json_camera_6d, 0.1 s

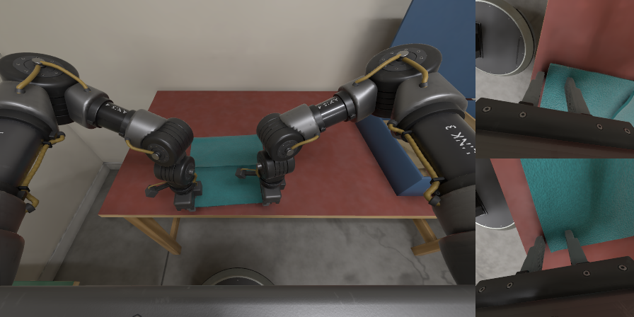R 92 128 621, 0 58 82, -7 -82 57, 35. L -150 144 610, 0 58 81, -7 -81 58, 36. Base. Head 0 52. Camera 578, 0 -62 -79
{"right": {"position": [0.092, 0.128, 0.621], "rotation": [-0.997, 0.060, -0.041, -0.072, -0.815, 0.574], "gripper": 0.035}, "left": {"position": [-0.150, 0.144, 0.610], "rotation": [-0.997, 0.057, -0.046, -0.073, -0.811, 0.581], "gripper": 0.036}, "base": [0.000, 0.000, 0.000], "head": [-0.002, 0.907]}

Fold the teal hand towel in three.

{"right": {"position": [0.092, 0.130, 0.623], "rotation": [-0.997, 0.059, -0.041, -0.072, -0.816, 0.574], "gripper": 0.035}, "left": {"position": [-0.150, 0.146, 0.613], "rotation": [-0.997, 0.057, -0.046, -0.073, -0.811, 0.581], "gripper": 0.036}, "base": [0.000, 0.000, 0.000], "head": [-0.001, 0.907]}
